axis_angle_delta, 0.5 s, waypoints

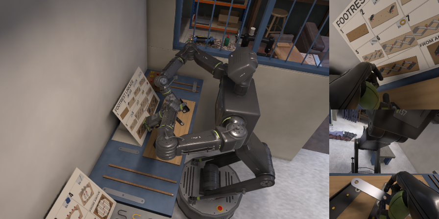R 331 -145 876, -12 -15 -98, -76 65 0, 12, tips 17 28 107, 18 64 108, 7 45 63, -10 42 56, -22 42 51. L 452 54 888, 0 0 -100, -98 -17 0, 20, tips 16 -22 107, 17 -71 108, 6 -43 74, -9 -40 66, -22 -40 59. Base. Camera 291 921 1950, 8 -70 -71, -99 -15 4

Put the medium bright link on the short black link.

right position: 0.1 0.6 -3.1; rotation: 0.10 -0.06 -0.99 4.5; gripper: 0.0; thumb: 0.0 0.9 -0.4; index: 0.1 -0.9 -0.5; middle: 0.0 0.0 0.1; ring: 0.1 -0.1 0.0; little: 0.0 0.0 0.0
left position: 0.0 -0.1 0.1; gripper: 2.0; thumb: 0.0 0.0 0.0; index: 0.0 0.0 0.0; middle: 0.0 0.0 0.0; ring: 0.0 0.0 0.0; little: 0.0 0.0 0.0
base: 0.0 0.0 0.0
